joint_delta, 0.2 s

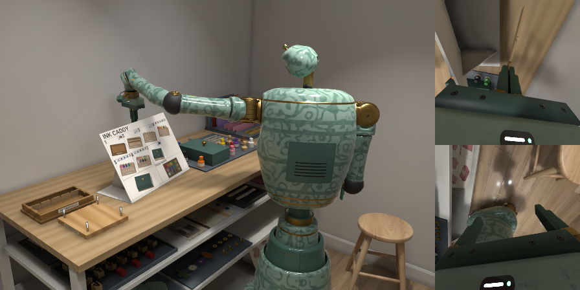R joints 1 -2 -3 104 38 -119 43, 351 -215 656, 0 0 -100, 0 -100 0, 110. L joints 81 108 -60 60 138 -130 -35, 194 765 1071, 4 -3 -100, 59 81 0, 2. Torso joints 297. Base. Camera -1556 283 1573, 94 5 -32, 6 -100 2

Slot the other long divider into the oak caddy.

R499500499502499500500500 L501500499498500501498498 B470521501
